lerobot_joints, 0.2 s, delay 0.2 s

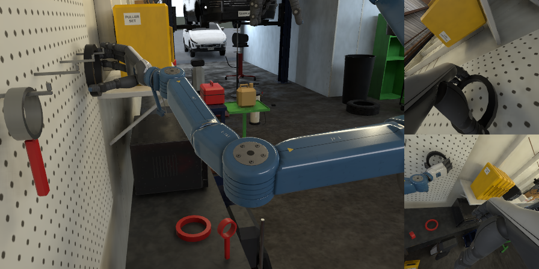R joints 141 18 -90 89 -77 94 -108, 600 59 835, 0 0 -100, 100 0 0, 136, tips 21 -15 175, 30 148 177, 6 149 178, -18 150 173, -40 147 146. L joints 80 49 -64 84 -8 -40 5, 1041 479 688, 72 70 0, -65 67 -35, 136, tips 21 23 170, 30 -159 171, 6 -161 170, -17 -155 170, -40 -153 142. Torso joints 795. Camera 135 1117 851, 56 -75 -35, -81 -59 -3
{"right_j1.pos": 141.5, "right_j2.pos": 17.9, "right_j3.pos": -90.2, "right_j4.pos": 89.1, "right_j5.pos": -76.6, "right_j6.pos": 94.3, "right_j7.pos": -108.2, "right_grip.pos": 100, "right_thumb_x.pos": 21.2, "right_thumb_y.pos": -15.5, "right_thumb_z.pos": 175.3, "right_index_x.pos": 29.9, "right_index_y.pos": 148.5, "right_index_z.pos": 177.0, "right_middle_x.pos": 5.6, "right_middle_y.pos": 149.2, "right_middle_z.pos": 177.9, "right_ring_x.pos": -17.8, "right_ring_y.pos": 149.7, "right_ring_z.pos": 172.7, "right_little_x.pos": -39.9, "right_little_y.pos": 147.0, "right_little_z.pos": 145.9, "left_j1.pos": 80.1, "left_j2.pos": 49.0, "left_j3.pos": -64.5, "left_j4.pos": 83.9, "left_j5.pos": -7.7, "left_j6.pos": -39.9, "left_j7.pos": 4.6, "left_grip.pos": 100, "left_thumb_x.pos": 21.1, "left_thumb_y.pos": 22.8, "left_thumb_z.pos": 170.5, "left_index_x.pos": 30.3, "left_index_y.pos": -158.6, "left_index_z.pos": 171.1, "left_middle_x.pos": 5.9, "left_middle_y.pos": -161.0, "left_middle_z.pos": 169.7, "left_ring_x.pos": -17.3, "left_ring_y.pos": -155.4, "left_ring_z.pos": 169.7, "left_little_x.pos": -39.7, "left_little_y.pos": -152.8, "left_little_z.pos": 142.1, "t1.pos": 794.6}

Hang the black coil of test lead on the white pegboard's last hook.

{"right_j1.pos": 141.5, "right_j2.pos": 17.8, "right_j3.pos": -90.2, "right_j4.pos": 89.1, "right_j5.pos": -76.6, "right_j6.pos": 94.3, "right_j7.pos": -108.2, "right_grip.pos": 100, "right_thumb_x.pos": 21.2, "right_thumb_y.pos": -15.5, "right_thumb_z.pos": 175.3, "right_index_x.pos": 29.9, "right_index_y.pos": 148.4, "right_index_z.pos": 177.0, "right_middle_x.pos": 5.6, "right_middle_y.pos": 149.1, "right_middle_z.pos": 178.0, "right_ring_x.pos": -17.8, "right_ring_y.pos": 149.7, "right_ring_z.pos": 172.7, "right_little_x.pos": -39.9, "right_little_y.pos": 147.0, "right_little_z.pos": 145.9, "left_j1.pos": 79.1, "left_j2.pos": 49.1, "left_j3.pos": -64.1, "left_j4.pos": 84.2, "left_j5.pos": -8.9, "left_j6.pos": -39.8, "left_j7.pos": 5.3, "left_grip.pos": 100, "left_thumb_x.pos": 17.0, "left_thumb_y.pos": -5.5, "left_thumb_z.pos": 175.9, "left_index_x.pos": 29.1, "left_index_y.pos": -136.7, "left_index_z.pos": 176.8, "left_middle_x.pos": 6.5, "left_middle_y.pos": -150.6, "left_middle_z.pos": 171.6, "left_ring_x.pos": -16.6, "left_ring_y.pos": -148.9, "left_ring_z.pos": 171.7, "left_little_x.pos": -39.6, "left_little_y.pos": -152.9, "left_little_z.pos": 142.3, "t1.pos": 794.7}
